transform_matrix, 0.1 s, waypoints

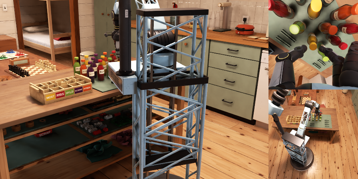R 787 16 983, 7 -3 -100, 93 -36 7, 39, tips 0 -33 176, 30 122 160, 0 29 178, -30 125 157. Base. Camera -1354 562 1464, 90 -28 -33, -30 -96 0
matrix: 0.358 0.931 0.070 0.787 0.934 -0.357 -0.025 0.016 0.001 0.075 -0.997 0.983; gripper: 0.039; thumb: 0.000 -0.033 0.176; index: 0.030 0.122 0.160; middle: 0.000 0.029 0.178; ring: -0.030 0.125 0.157
base: 0.000 0.000 0.000

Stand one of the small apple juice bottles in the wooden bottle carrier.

matrix: 0.358 0.931 0.072 0.787 0.934 -0.357 -0.025 0.016 0.002 0.077 -0.997 0.965; gripper: 0.025; thumb: 0.000 -0.025 0.174; index: 0.030 0.123 0.158; middle: 0.000 0.018 0.175; ring: -0.030 0.123 0.159
base: 0.000 0.000 -0.001
